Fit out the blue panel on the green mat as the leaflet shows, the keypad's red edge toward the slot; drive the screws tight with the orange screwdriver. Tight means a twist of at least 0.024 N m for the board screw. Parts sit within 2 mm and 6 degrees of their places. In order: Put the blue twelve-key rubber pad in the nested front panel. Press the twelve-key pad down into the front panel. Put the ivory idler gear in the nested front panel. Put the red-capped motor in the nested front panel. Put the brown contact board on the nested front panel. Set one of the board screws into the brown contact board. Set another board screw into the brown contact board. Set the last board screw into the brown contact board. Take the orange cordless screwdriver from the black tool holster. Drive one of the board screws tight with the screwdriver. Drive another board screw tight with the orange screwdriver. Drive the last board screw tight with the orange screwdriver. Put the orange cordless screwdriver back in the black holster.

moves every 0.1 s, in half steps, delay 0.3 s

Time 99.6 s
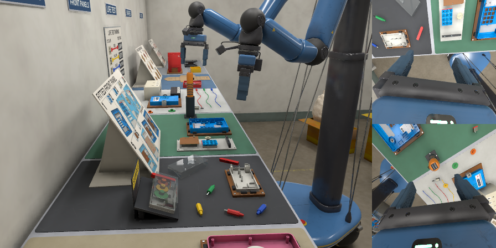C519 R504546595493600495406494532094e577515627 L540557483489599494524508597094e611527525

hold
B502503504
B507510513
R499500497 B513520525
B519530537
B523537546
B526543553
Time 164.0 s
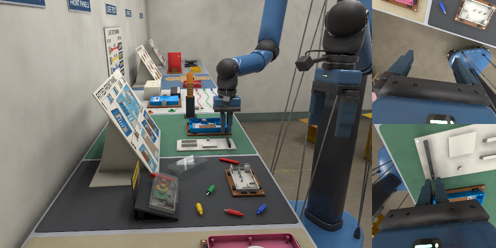C519 R532598511500600501400500497013e581530573 L573558405492599491488508599094e624527469

hold
R502500501
hold
hold
hold
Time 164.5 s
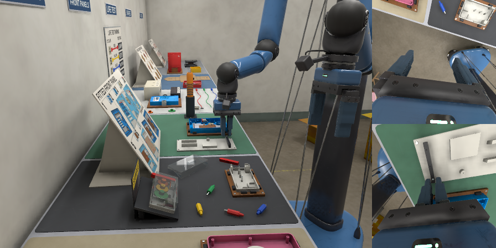C519 R532601511500600500400500497013e581530572 L573557405492599491488508599094e624527469

R500500500500500500487
hold
hold
hold
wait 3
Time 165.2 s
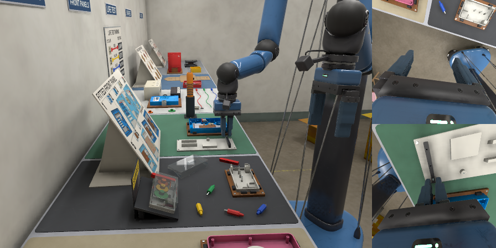C519 R532601511500600500400500497009e581530572 L573557405492599491488508599094e624527469

hold
R500490500
R499480502
R498474504
R497474505
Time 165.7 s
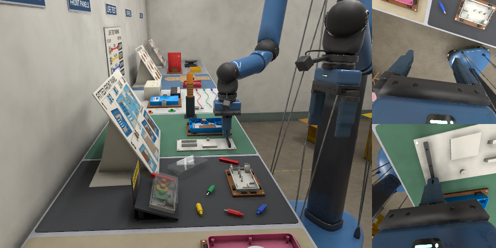C519 R532601511500600500400500497003e581530572 L573557405492599491488508599094e624527469

R492482514
R487490525
R479496539
R471500553
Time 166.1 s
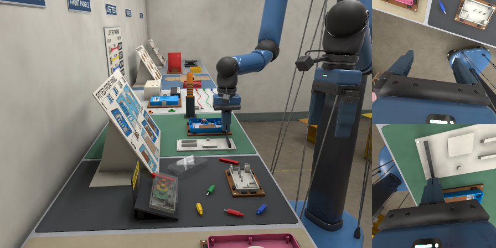C519 R531595512500600500400500497003e582530573 L573557405492599491488508599094e624527469

R464500567
R456500576
R456500581
R456500576
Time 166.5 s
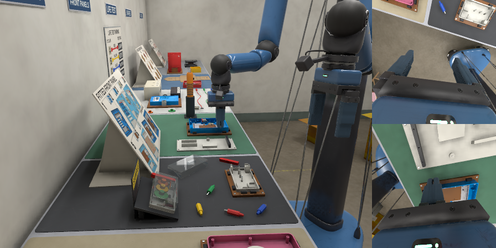C519 R526595521501600500400501497003e582531577 L573558405492599491488508599094e624527469

R463502564
R472506551
R482516533
R490524519
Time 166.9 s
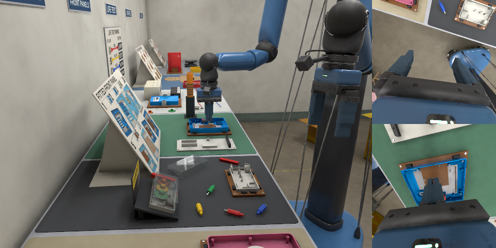C519 R516595538501600500400501497003e583531582 L573557405492599491488508599094e624527469

R495516509
hold
R500500500
hold
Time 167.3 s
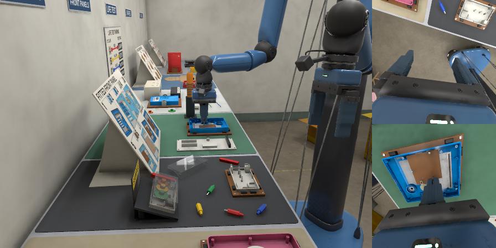C519 R513598545501600500400501497003e582531583 L573557405492599491488508599094e624527469

hold
R501504498499500502500
R501508498
R502510501
R500506500
R500506500
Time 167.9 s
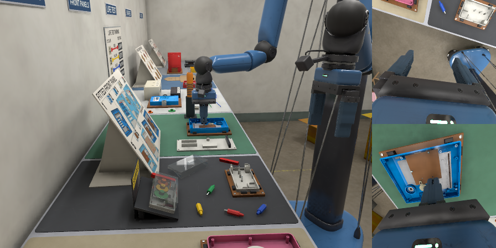C519 R513599545500600500400500497003e582531583 L573557405492599491488508599094e624527469

R500504500
R500502500
hold
hold
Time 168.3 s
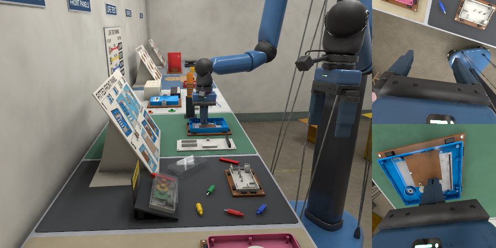C519 R513601545500600500400500497003e582531583 L573557405492599491488508599094e624527469

hold
hold
R500500500500500500510
hold
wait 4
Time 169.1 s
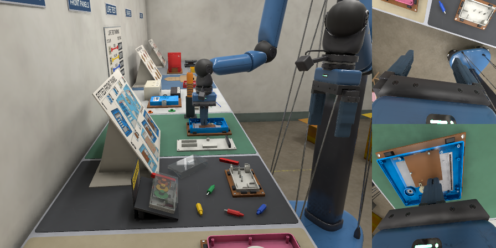C519 R513601545500600500400500497007e582531583 L573557405492599491488508599094e624527469

R500494500 L500494500
R500482500e500484500 L500482500e500484500
R502472501e500468500 L500470500e500470500
R502470501e500466500 L502468501e502466501
R502480501e500478500 L502480501e502478501
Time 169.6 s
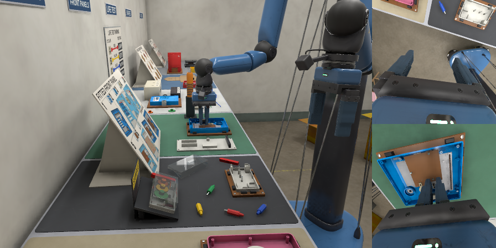C519 R513600545500600500400500497013e582531583 L573557405492599491488508599094e624527469

hold
hold
hold
hold
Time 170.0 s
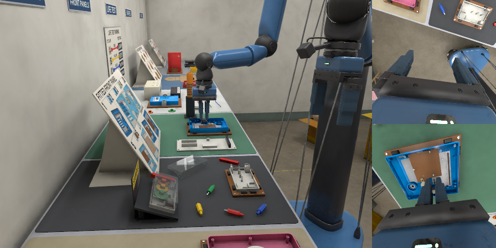C519 R513595545500600500400500497013e582525583 L573551405492599491488508599094e624521469

hold
R500486516500484500534
R500472534501468503500
R501462548501456503500
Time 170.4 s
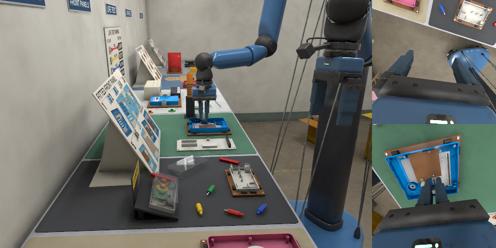C519 R513595545500600500400500497013e582525583 L573551405492599491488508599094e624521469

R501456557503446504500
R500452564503438504500
R500448568503432504500
R498446572504430505500
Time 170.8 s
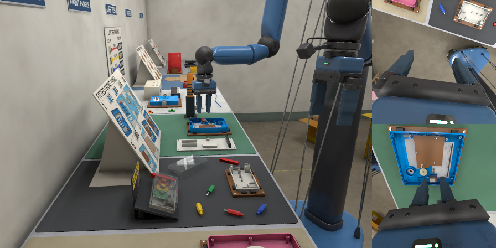C519 R513589553498600500404498471037e586526586 L573551405492599491488508599094e624521469

R499446572507432504500
R500446571507432504500
R500448568507434504500
R499452561505442503500
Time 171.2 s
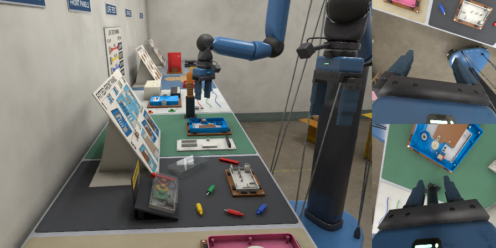C519 R512577568494600500431496428047e592526589 L573551405492599491488508599094e624521469

R499460552506450501500
R499470540506460501500
R500478530504472502500
R500488516502486501500
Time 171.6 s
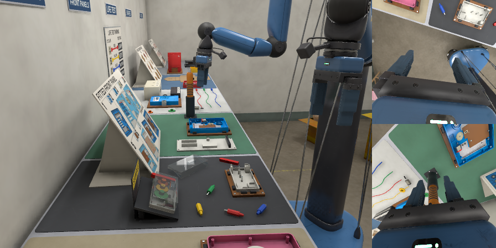C519 R512566582491600500471498404047e595526590 L573551405492599491488508599094e624521469

hold
hold
R500500500502500501500
hold
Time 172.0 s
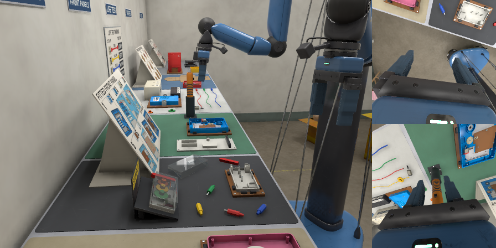C519 R512562587490600501489499401047e595526590 L573551405492599491488508599094e624521469

R500498500
hold
hold
R486508501
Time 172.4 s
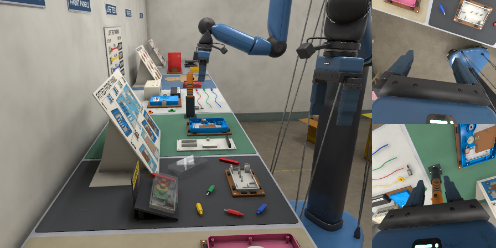C519 R512562587490599501489500401047e595526590 L573551405492599491488508599094e624521469

R469516503
R461522504
R459522505498500499500
R463516505
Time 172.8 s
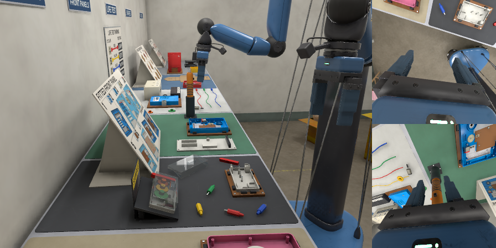C519 R510563587490599501489500401047e594526590 L573551405492599491488508599094e624521469

R468512505
R474508502
R481504501
R490500501
